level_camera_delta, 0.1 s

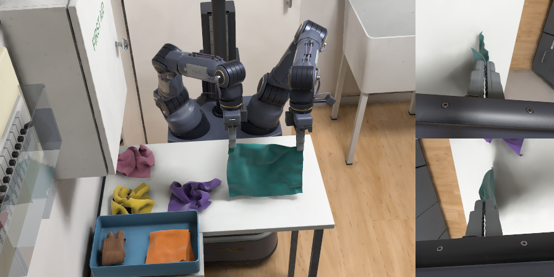R 21 1064 1175, 1 97 -24, -3 24 97, 2. L 227 1090 1181, 0 97 -24, 4 -24 -97, 2. Base. Camera 2169, -3 66 75, 100 5 0

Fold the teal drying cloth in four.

R499500500499500500498 L500500501499501500498 B500500500
